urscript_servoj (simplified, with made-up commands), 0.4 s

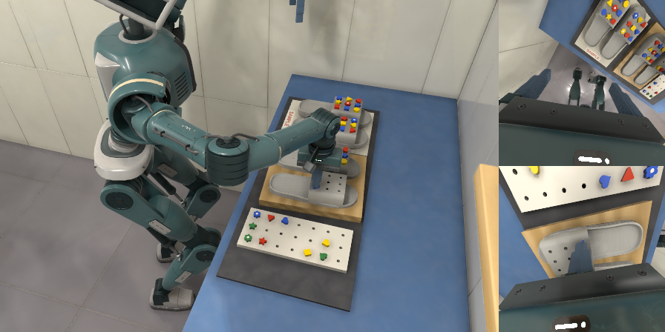R joints 107 53 -115 96 -81 78 -32, 483 -295 99, -1 0 -100, -95 32 1, 0. L joints 141 23 -125 72 -44 97 -143, 486 168 381, 0 0 -100, 0 -100 0, 110. Torso joints 343. Base. Camera 241 -1096 971, 5 71 -70, 100 -9 -1
right: servoj([1.8617, 0.9288, -2.0024, 1.6707, -1.4133, 1.3671, -0.5569])
right: rq_move(255)
left: servoj([2.4669, 0.4024, -2.1753, 1.2555, -0.7647, 1.6956, -2.4927])
left: rq_move(0)
set_torso([0.343])
set_base([0.000, 0.000, 0.0000])

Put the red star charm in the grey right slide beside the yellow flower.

right: servoj([1.9186, 1.2034, -2.0142, 1.8914, -1.4821, 1.4250, -0.6384])
right: rq_move(197)
left: servoj([2.4677, 0.4027, -2.1751, 1.2555, -0.7645, 1.6959, -2.4929])
